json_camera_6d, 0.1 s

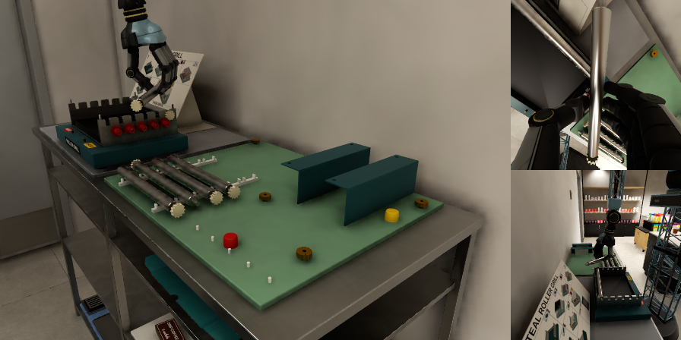R -281 -241 1119, 18 88 43, 97 -10 -20, 19, tips 0 -21 175, 30 21 177, 0 21 178, -30 21 178. Base. Camera 384, 0 -93 -36
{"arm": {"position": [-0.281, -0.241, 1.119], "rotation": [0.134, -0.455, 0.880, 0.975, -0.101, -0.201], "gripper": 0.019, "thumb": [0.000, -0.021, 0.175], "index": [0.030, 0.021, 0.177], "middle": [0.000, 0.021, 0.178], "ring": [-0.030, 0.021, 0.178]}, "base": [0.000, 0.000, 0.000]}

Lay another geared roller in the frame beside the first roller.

{"arm": {"position": [-0.314, -0.256, 1.152], "rotation": [-0.171, -0.439, 0.882, 0.954, -0.299, 0.036], "gripper": 0.004, "thumb": [0.000, -0.006, 0.168], "index": [0.030, 0.013, 0.174], "middle": [0.000, 0.012, 0.175], "ring": [-0.030, 0.012, 0.175]}, "base": [0.000, 0.000, 0.000]}
